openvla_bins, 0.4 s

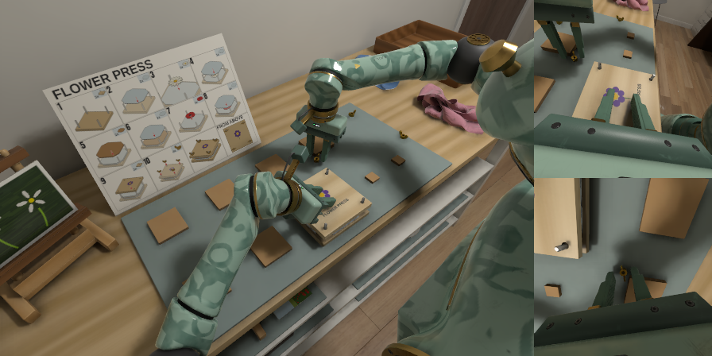R 130 -62 826, 3 69 72, -85 -36 38, 28. L 121 40 688, 66 5 75, 59 57 -56, 30. Base. Camera 595, -3 -69 -73

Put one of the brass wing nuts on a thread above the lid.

129 133 133 128 129 128 66 128 128 128 128 128 128 69 128 128 128
